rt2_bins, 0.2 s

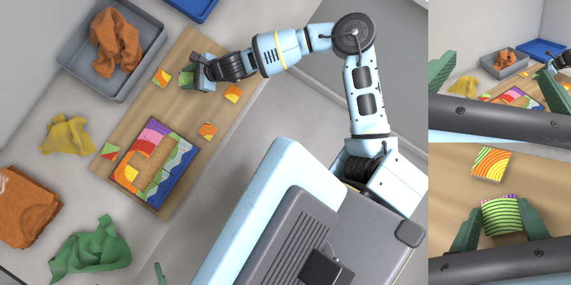R 649 -221 35, 60 38 -71, 53 -84 0, 49. L 419 242 400, 79 -61 -7, -61 -75 -25, 110. Base. Camera 417 -47 993, 3 -6 -100, -82 -58 1

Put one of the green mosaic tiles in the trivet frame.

0 127 129 138 128 128 123 153 128 128 128 128 128 128 0 128 128 128
